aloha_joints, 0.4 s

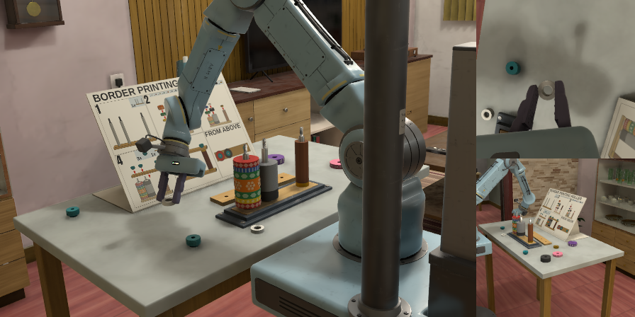R joints 3 40 16 112 23 50 33, 486 173 77, -22 53 -82, 92 40 1, 27. Torso joints 498. Base. Camera -436 779 489, 71 -64 -30, -68 -73 -5
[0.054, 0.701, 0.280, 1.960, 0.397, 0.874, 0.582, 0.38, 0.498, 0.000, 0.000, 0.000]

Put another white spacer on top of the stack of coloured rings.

[0.196, 0.493, 0.253, 2.089, 0.409, 0.977, 0.563, 0.32, 0.498, 0.000, 0.000, 0.000]
